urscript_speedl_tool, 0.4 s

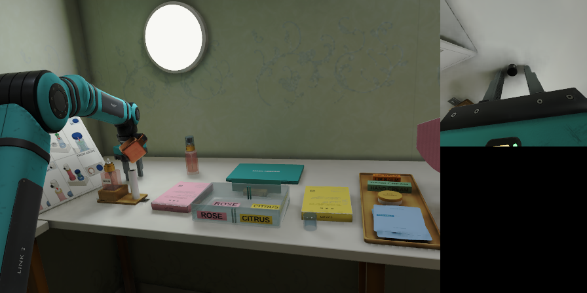R -347 393 1211, 0 100 0, 65 0 76, 42. Camera 1168, -2 25 97, 100 9 0

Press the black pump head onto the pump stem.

speedl(in_tool([-0.002, 0.001, -0.001, 0.00, 0.00, -0.02]), a=5)
rq_move(250)
